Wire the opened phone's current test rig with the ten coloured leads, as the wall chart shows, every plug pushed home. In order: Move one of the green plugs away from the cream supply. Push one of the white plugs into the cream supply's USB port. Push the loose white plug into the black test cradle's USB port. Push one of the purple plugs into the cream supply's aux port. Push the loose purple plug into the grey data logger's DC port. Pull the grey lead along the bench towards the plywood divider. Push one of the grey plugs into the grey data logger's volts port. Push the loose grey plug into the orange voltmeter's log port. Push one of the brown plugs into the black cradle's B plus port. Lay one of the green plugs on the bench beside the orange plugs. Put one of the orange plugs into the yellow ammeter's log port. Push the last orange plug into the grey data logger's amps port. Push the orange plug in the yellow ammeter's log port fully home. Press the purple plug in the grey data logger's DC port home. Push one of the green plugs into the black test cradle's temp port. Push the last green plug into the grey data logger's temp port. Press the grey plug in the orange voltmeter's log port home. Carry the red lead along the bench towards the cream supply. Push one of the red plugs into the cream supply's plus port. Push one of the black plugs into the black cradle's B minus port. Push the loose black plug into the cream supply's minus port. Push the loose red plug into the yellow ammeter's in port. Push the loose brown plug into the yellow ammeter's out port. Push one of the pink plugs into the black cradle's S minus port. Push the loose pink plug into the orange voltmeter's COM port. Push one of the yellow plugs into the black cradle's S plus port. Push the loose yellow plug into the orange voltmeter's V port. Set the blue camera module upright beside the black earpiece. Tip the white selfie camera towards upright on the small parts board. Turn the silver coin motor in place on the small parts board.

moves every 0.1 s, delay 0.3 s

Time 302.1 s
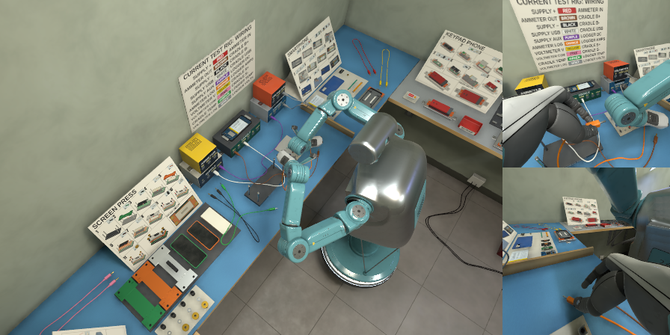C558 R581855505501578563600500498011t515529624i516565626m507544575e603793514 L546808448537582543576500435000t516464625i517443625m507455562e542814353

R500500500
hold
R500500501
R500503506
R500507513500499499500
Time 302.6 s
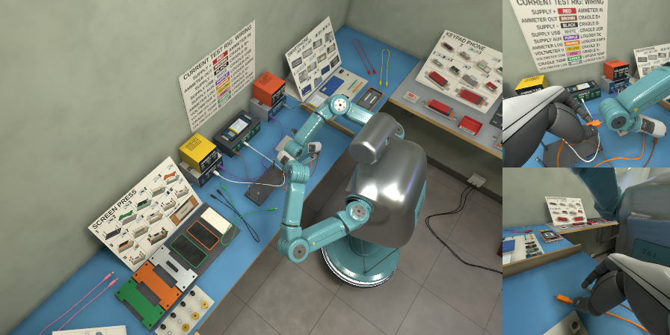C558 R581856502505576564600500491011t515529624i516565626m507544575e602794512 L546808448537582544576500435000t516464625i517443625m507455562e542814353

R500511519500497499500e501510516
R500514522500497500500e501514520
R500515518e502512517 L500500500
R500514510500499500500e500513511
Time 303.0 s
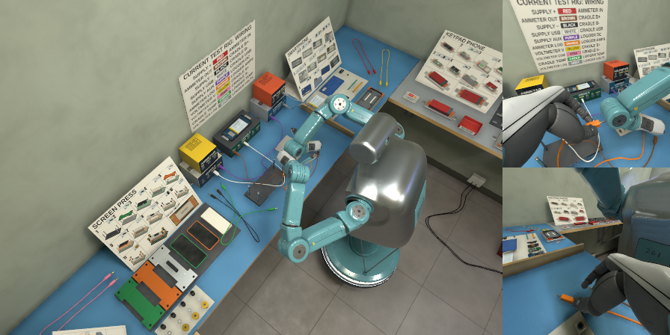C558 R581859507505576564600500493011t515529624i516565626m507544575e602796516 L546808448537582544576500435000t516464625i517443625m507455562e542814353

R500512505e500510507
R500510503e499510505
hold
hold
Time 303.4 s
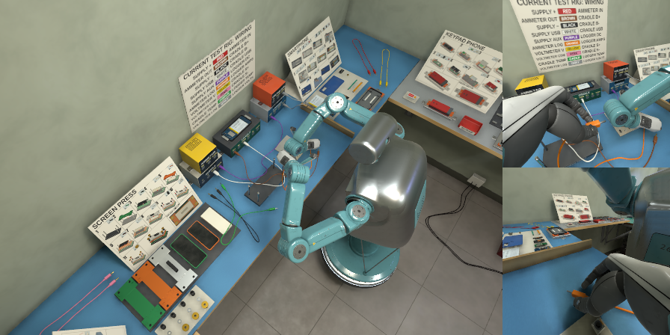C558 R581865512503577564600500495011t515529624i516565626m507544575e602802521 L547808448537582544576500435000t516464625i517443625m507455562e542814353

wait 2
Rt499502501i500497500
Rt499504500i500494500 Lt502492497i500508497
hold
Rt499506500i500494500
Ri501494500
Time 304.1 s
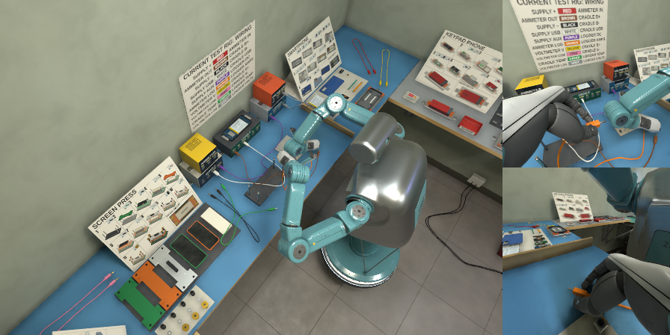C558 R581866513503576564600500495010t516529625i516564626m507544575e602803522 L547808448537582544576500435000t516464625i517443625m507455562e542814353

Rt499505500i501494500
Rt499506499i501493499
Rt499506498i501494498m500500499
Rt500513495i502488495m500500497
